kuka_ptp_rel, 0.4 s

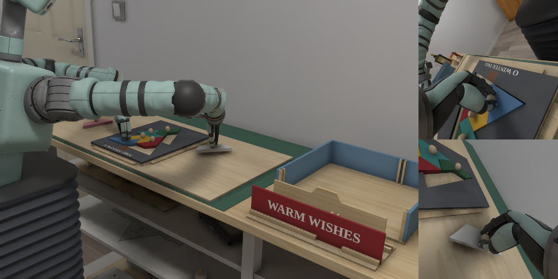R joints 79 83 -76 98 102 -43 15, 587 -308 845, 0 1 -100, 86 51 0, 9, tips 13 27 104, 20 49 106, 5 49 105. L joints 83 40 -68 104 114 -67 -16, 430 -42 842, 5 -2 -100, 31 95 -1, 9, tips 12 -29 104, 20 -49 105, 5 -51 105. Torso joints 164. Base. Camera -553 -1265 1409, 71 61 -35, 65 -76 2

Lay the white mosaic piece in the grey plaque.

R: PTP_REL {A1 0.35, A2 0.28, A3 0.19, A4 0.22, A5 0.43, A6 -0.55, A7 0.14}
R: GRIP(0.0)
L: PTP_REL {A1 0.11, A2 -0.01, A3 0.00, A4 0.09, A5 0.01, A6 -0.01, A7 0.17}
L: GRIP(0.0)
L: SET_thumb({thumb_x 0.5, thumb_y 2.2, thumb_z 1.6})
L: SET_index({index_x 0.8, index_y -1.7, index_z 1.2})
L: SET_middle({middle_x 0.1, middle_y -1.6, middle_z 1.5})
